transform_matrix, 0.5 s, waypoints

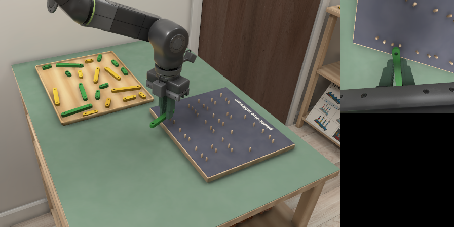R 555 -394 70, 0 1 -100, -27 -96 -1, 13. Base. Camera -186 -702 654, 75 30 -59, 39 -92 3
matrix: 0.963 -0.268 0.001 0.555 -0.268 -0.963 0.005 -0.394 -0.001 -0.005 -1.000 0.070; gripper: 0.013
base: 0.000 0.000 0.000

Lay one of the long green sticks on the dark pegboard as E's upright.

matrix: 0.841 -0.542 -0.002 0.525 -0.542 -0.841 0.000 -0.536 -0.001 0.001 -1.000 0.068; gripper: 0.000
